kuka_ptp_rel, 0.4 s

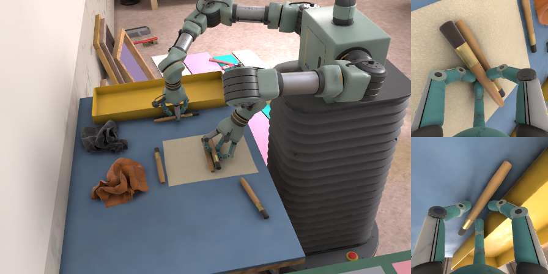R joints 97 24 -117 82 -113 90 -63, 562 -194 22, 0 -19 -98, 5 -98 19, 38, tips 0 -27 147, 24 14 147, -24 14 147. L joints 102 9 -133 128 -164 86 112, 459 56 10, 57 0 -82, 82 2 57, 18, tips 0 22 133, 12 -8 131, -13 -8 131. Torso joints 311. Base. Camera 619 1151 961, -10 -78 -62, -98 16 -5

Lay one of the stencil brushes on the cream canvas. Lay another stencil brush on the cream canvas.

R: PTP_REL {A1 -0.42, A2 0.65, A3 0.81, A4 0.15, A5 0.53, A6 -0.81, A7 -0.14}
R: GRIP(38.5)
L: GRIP(21.6)
L: SET_thumb({thumb_x 0.0, thumb_y 4.3, thumb_z 0.5})
L: SET_index({index_x 6.3, index_y -3.8, index_z 1.2})
L: SET_middle({middle_x -5.9, middle_y -3.7, middle_z 1.7})
